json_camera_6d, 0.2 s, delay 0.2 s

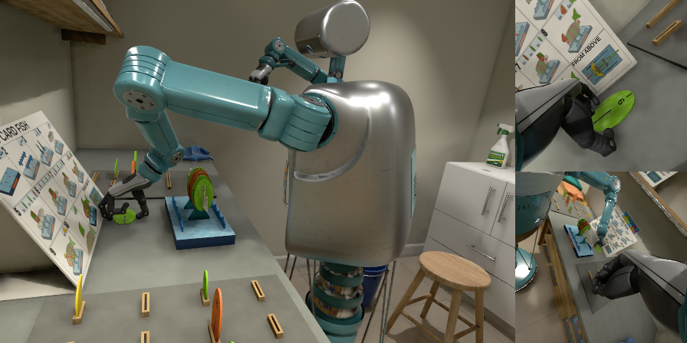R -3 -266 1218, -10 96 27, -61 16 -77, 0, tips 16 43 125, 24 54 125, 6 51 126. L -357 128 870, -11 96 27, 93 0 37, 36, tips 14 -12 112, 15 -83 113, 6 -44 75. Base. Camera 399, 9 -96 -28
{"right": {"position": [-0.003, -0.266, 1.218], "rotation": [0.784, 0.245, -0.570, -0.612, 0.159, -0.774], "gripper": 0.000, "thumb": [0.016, 0.043, 0.125], "index": [0.024, 0.054, 0.125], "middle": [0.006, 0.051, 0.126]}, "left": {"position": [-0.357, 0.128, 0.870], "rotation": [-0.356, -0.296, 0.887, 0.928, -0.001, 0.372], "gripper": 0.036, "thumb": [0.014, -0.012, 0.112], "index": [0.015, -0.083, 0.113], "middle": [0.006, -0.044, 0.075]}, "base": [0.000, 0.000, 0.000]}

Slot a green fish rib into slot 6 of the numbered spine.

{"right": {"position": [-0.003, -0.266, 1.218], "rotation": [0.784, 0.244, -0.570, -0.612, 0.160, -0.774], "gripper": 0.000, "thumb": [0.015, 0.046, 0.123], "index": [0.023, 0.052, 0.125], "middle": [0.007, 0.049, 0.125]}, "left": {"position": [-0.358, 0.136, 0.871], "rotation": [-0.358, -0.294, 0.886, 0.927, 0.003, 0.375], "gripper": 0.028, "thumb": [0.016, -0.017, 0.107], "index": [0.016, -0.077, 0.107], "middle": [0.006, -0.044, 0.074]}, "base": [0.000, 0.000, 0.000]}
